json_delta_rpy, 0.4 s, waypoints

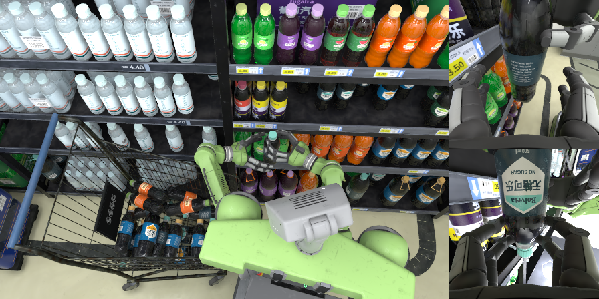R 482 175 1117, 34 94 -3, -94 34 -3, 54, tips 19 -34 146, 18 36 146, -18 21 146, -18 -20 146. L 472 198 1025, 44 -83 -33, -89 -46 -2, 126, tips 18 73 147, 18 -73 147, -18 -73 147, -18 73 147. Base. Camera -250 86 2432, 43 17 -88, 27 -96 -5

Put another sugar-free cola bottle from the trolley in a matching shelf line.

{"right": {"position": {"x": 8.2, "y": -28.9, "z": 20.0}, "rotation": {"roll": 0.0, "pitch": -0.1, "yaw": 0.0}, "grip": 0.31, "thumb": {"thumb_x": -0.4, "thumb_y": 37.7, "thumb_z": -14.5}, "index": {"index_x": 0.0, "index_y": -49.9, "index_z": -22.6}, "middle": {"middle_x": 1.0, "middle_y": -45.0, "middle_z": -27.0}, "ring": {"ring_x": 1.0, "ring_y": 43.0, "ring_z": -25.0}}, "left": {"position": {"x": -24.6, "y": 86.6, "z": 0.0}, "rotation": {"roll": 2.8, "pitch": 4.9, "yaw": 8.9}, "thumb": {"thumb_x": 0.0, "thumb_y": 0.5, "thumb_z": -0.2}, "index": {"index_x": 0.0, "index_y": 0.4, "index_z": 0.2}, "middle": {"middle_x": 0.0, "middle_y": -0.4, "middle_z": 0.0}, "ring": {"ring_x": 0.0, "ring_y": 0.1, "ring_z": 0.0}}, "base": {"forward": 0.0, "left": 0.2, "turn_left": 0.0}}
